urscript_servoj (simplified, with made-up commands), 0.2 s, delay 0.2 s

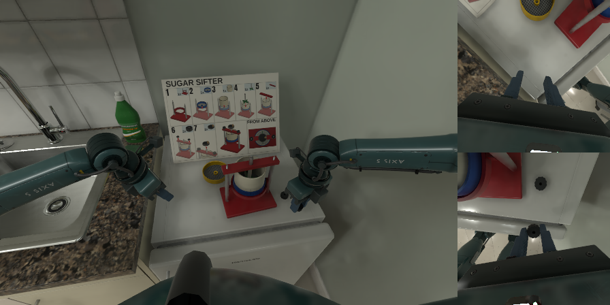R joints 85 60 -109 115 -103 69 37, 386 -258 932, 1 1 -100, 36 -93 -1, 25. L joints 63 45 -76 109 -112 71 8, 462 121 974, 20 -28 -94, -81 -59 0, 42. Torso joints 495. Base. Head -8 43. Camera 111 -12 1428, 72 -11 -68, -15 -99 0
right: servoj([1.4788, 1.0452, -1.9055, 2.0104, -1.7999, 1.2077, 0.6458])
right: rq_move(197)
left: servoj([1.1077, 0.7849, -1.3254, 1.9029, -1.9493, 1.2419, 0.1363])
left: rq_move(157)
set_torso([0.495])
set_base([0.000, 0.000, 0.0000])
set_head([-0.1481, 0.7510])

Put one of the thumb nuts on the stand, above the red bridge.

right: servoj([1.6582, 1.0395, -1.8510, 2.0308, -1.6223, 1.3547, 0.3350])
right: rq_move(215)
left: servoj([1.1097, 0.7853, -1.3241, 1.9032, -1.9466, 1.2439, 0.1358])
set_torso([0.493])
